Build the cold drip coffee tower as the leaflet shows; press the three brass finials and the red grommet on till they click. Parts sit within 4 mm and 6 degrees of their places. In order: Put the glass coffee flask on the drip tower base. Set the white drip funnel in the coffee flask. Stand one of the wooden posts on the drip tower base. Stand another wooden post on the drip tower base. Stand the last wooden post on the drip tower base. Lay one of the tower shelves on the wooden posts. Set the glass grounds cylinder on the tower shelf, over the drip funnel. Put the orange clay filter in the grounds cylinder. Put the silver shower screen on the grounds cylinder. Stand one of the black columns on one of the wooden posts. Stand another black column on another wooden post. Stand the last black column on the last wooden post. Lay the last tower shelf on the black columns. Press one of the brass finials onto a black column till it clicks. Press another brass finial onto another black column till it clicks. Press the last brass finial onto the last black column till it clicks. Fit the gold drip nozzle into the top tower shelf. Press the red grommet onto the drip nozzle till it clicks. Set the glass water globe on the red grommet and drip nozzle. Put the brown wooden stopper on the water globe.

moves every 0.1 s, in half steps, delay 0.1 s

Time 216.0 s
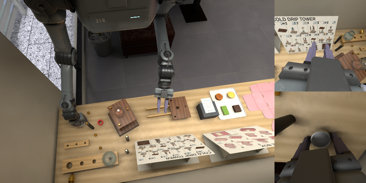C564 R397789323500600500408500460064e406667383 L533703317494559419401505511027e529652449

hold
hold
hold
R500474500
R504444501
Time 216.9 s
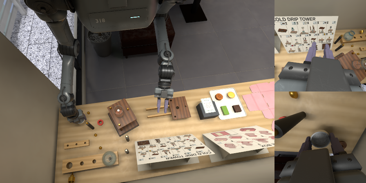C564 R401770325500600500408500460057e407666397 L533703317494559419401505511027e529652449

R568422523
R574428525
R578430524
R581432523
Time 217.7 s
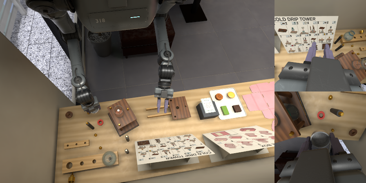C564 R434739333500600500408500460057e409660417 L533703317494559419401505511027e529652449

R582434498
R584436492
R586438487
R586444485
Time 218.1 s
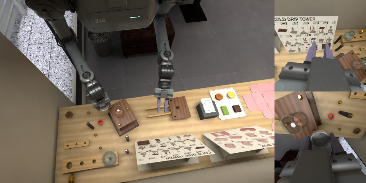C564 R452724333500600500408500460057e403662410 L533703317494559419401505511027e529652449

R587466483
R583492484
R556518488
R525534495
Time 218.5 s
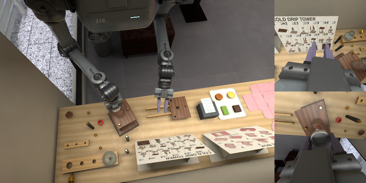C564 R470719329500600500408500460057e407666396 L534703317494559419401505511027e529652449

R504526499
hold
R500500500
R500500500
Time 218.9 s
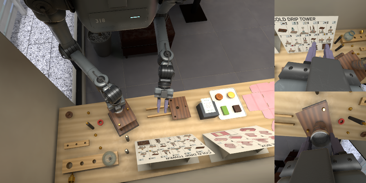C564 R471723328500600500408500460057e409667394 L533703317494559419401505511027e529652449

R500502500
R500508500
R500516500
R500520500
R500518500
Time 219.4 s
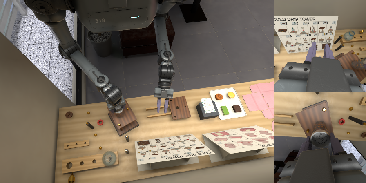C564 R471725329500600500408500460057e409667394 L533703317494559419401505511027e529652449

R500510500
hold
hold
R500502500500500500515
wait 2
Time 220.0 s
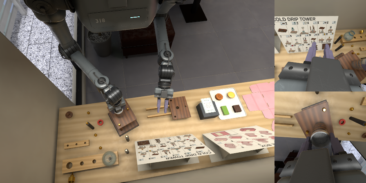C564 R471727328500600500408500460057e409667394 L533703317494559419401505511027e529652449

hold
hold
hold
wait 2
R500478500
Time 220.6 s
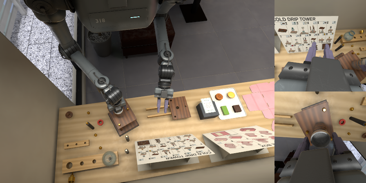C564 R471728328500600500408500460072e409667394 L533703317494559419401505511027e529652449

R501454498
R504436487
R510434474498504499468
R515462459492514500500
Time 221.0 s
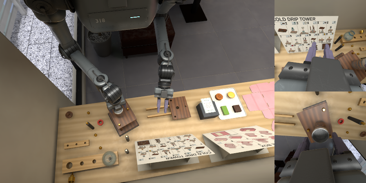C564 R472719327500600500408500460072e410667394 L533703317494559419401505511027e529652449

R517500451488526498500
R521530438486530498500
R526544429484532497500
R528548423484532497500
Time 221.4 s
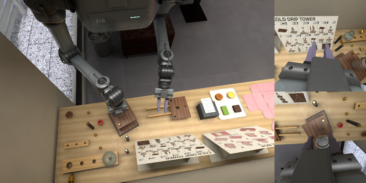C564 R476717317501600492403499475040e411668384 L533703317494559419401505511027e529652449

R527550425484532497500
R526550430482530497500
R521550439484528497500
R517560453489522496500
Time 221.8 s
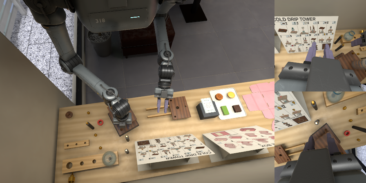C564 R481728300499598480400499499040e414667371 L534703317494559419401505511027e529652449

R515570465492512498500
R508564481
R502548492
R500526500
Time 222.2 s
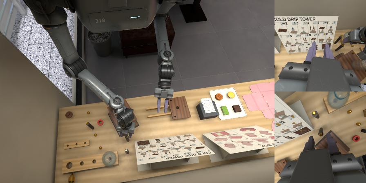C564 R484742292497597474401500511040e421667365 L534703317494559419401505511027e529652449

hold
hold
R500500500
R500506500
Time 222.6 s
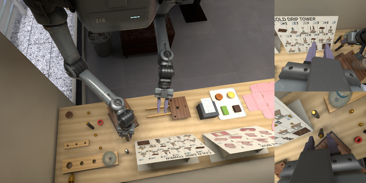C564 R484745292497597474401500510040e422666365 L533703317494559419401505511027e529652449

R501528498
R499554497
R499572497
R500578500
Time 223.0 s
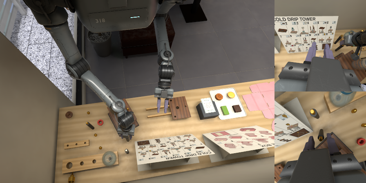C564 R484753291497597474401500510040e425666364 L533703317494559419401505511027e529652449

R502570501
R500554500
R497530501
hold
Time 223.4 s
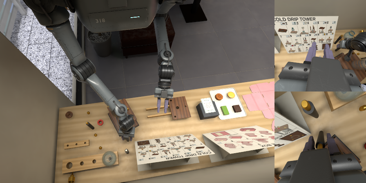C564 R484767291497597474401500510040e433664360 L533703317494559419401505511027e529652449

R502500501
R502500501500502500470
hold
hold
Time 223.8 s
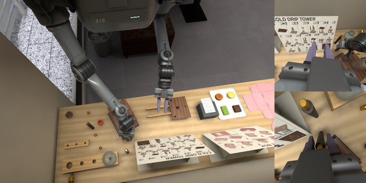C564 R484767291497597474401500511040e434664360 L533703317494559419401505511027e529652449

hold
hold
hold
hold
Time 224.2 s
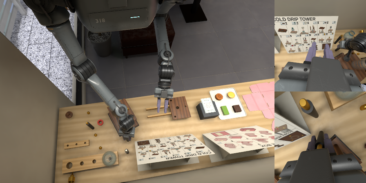C564 R484767291497597474401500511025e434664360 L533703317494559419401505511027e529652449

hold
R500472500500500500490
R497442501500500500490
R496418505500500500490
R495402511500496500500
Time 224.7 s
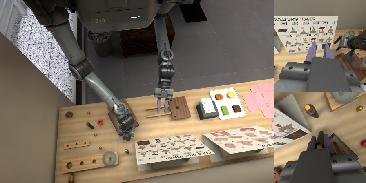C564 R484759292497597474401500511025e430665363 L533703317494559420401505511027e529652449

R495398517497486501500
R492402525496476501500
R488406532494468500500
R481408540494464500500
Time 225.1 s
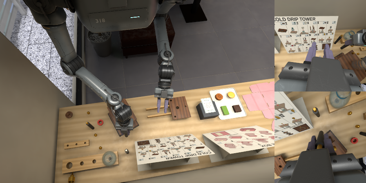C564 R483737296501596472400501498025e417667369 L533703317493559420401505512027e529652449

R472408542497462501500
R468414542504462501500
R468434536508464502500
R468462530507468504500
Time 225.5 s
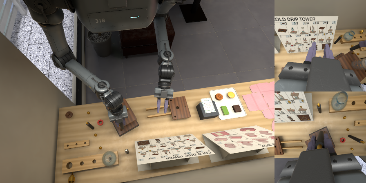C564 R477718306509596473404501470025e404667378 L533703317493559419401505512027e529652449

R476502518503482503500
R484530510502494501500
R492526504
hold
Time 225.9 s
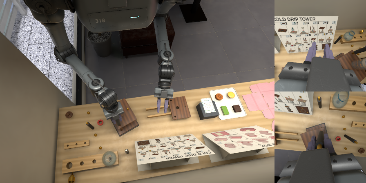C564 R472719309510597477409500459025e404667388 L533703317494559419401505511027e529652449

hold
hold
R502506501498500499500
R502512501
R500516500
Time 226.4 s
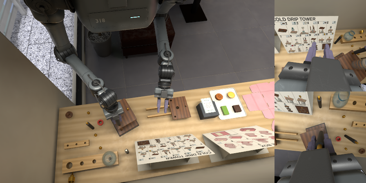C564 R472720309511597476409500460025e404667388 L533703317494559419401505511027e529652449

R500518500
R500522500
R498522499
R498512499
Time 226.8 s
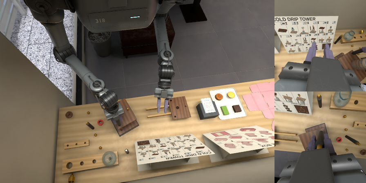C564 R472724309511596476409500460025e403667388 L533703317494559419401505511027e529652449

R500504500
hold
hold
hold
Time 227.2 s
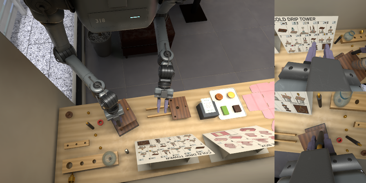C564 R472726309511596476409500459025e404667388 L533703317494559419401505511027e529652449

hold
R500500500500500500511
hold
hold
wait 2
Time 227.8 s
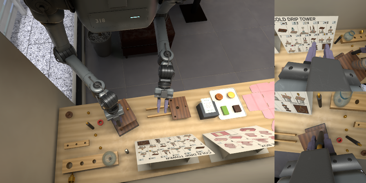C564 R472726309511596476409500459026e404667388 L533703317494559419401505511027e529652449

hold
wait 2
R500476500
R500452500
R500444500
